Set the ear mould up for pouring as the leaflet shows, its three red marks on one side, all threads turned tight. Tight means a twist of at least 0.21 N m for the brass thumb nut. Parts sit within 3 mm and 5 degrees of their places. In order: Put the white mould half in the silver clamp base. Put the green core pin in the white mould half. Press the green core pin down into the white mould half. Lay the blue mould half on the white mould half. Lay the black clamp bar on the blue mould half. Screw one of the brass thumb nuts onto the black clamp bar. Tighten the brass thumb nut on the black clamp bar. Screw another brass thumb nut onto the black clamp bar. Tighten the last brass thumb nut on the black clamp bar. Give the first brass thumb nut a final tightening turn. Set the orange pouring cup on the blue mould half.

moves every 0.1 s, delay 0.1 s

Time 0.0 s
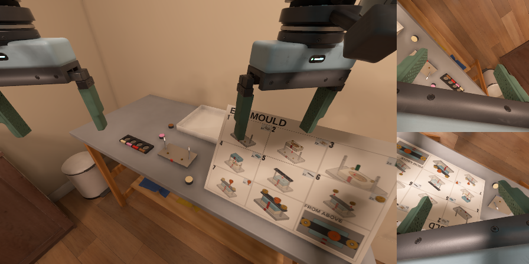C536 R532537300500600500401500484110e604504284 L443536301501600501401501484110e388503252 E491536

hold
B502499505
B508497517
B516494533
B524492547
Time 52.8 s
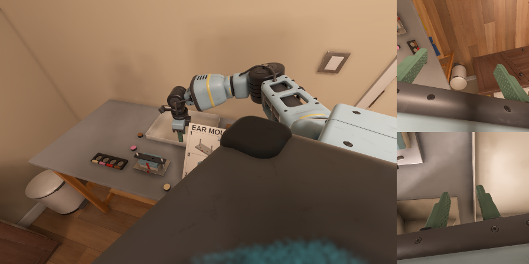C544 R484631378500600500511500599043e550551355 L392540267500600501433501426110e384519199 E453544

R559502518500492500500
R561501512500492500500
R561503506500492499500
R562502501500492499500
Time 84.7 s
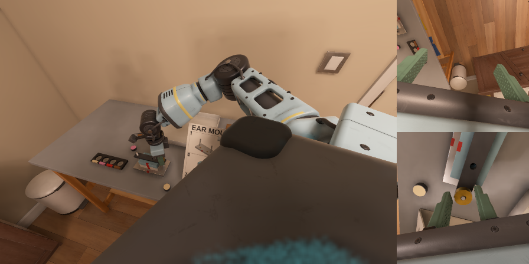C544 R459639349500600500463500593037e526546353 L392540268500600501433501426110e384519199 E453544

R500500500500444500500
R500500500500444500500
R500500500500444499500e499499500
R500500500500444499500
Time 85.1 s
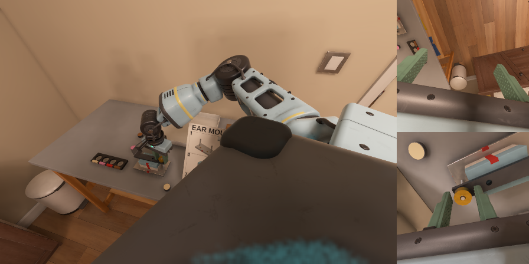C544 R459639349500600500406500534037e527547353 L392539267500600501433501426110e384519199 E453544

R500500500500444500500
R500500500500444500500
R500500501500444499500e499499499
R500500501500446499500
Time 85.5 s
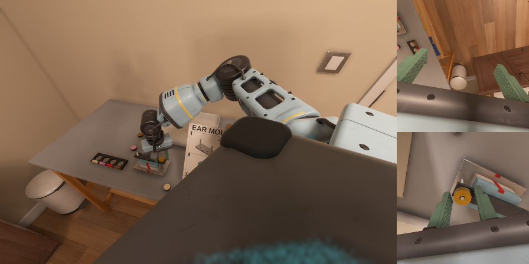C544 R460639349500600500412500453037e527547353 L392539267500600501433501426110e384519199 E453544

R500500500500455500500
R501501499500466500463
R499499500500481500500
hold
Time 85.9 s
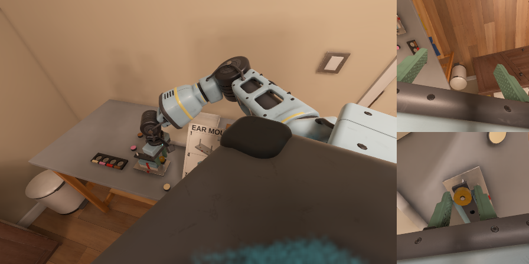C544 R460639349500600500460501408031e527547353 L392540268500600501433501426110e384520199 E453544

R499500500
R499500500500502500500
R499500500500513500500e499497500
R499500500500527500500
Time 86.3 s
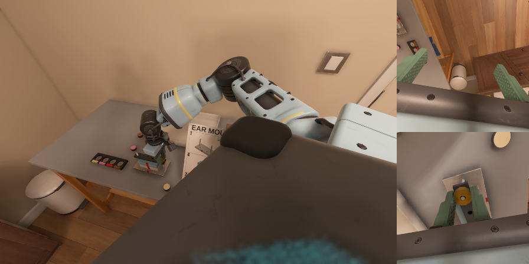C544 R459639350501600500465501406025e526547353 L392540268500600501433501426110e384519199 E453544

R499500500500541500500
R499500500500551501500
R499500500500555501500e499497500
R499500500500556501500
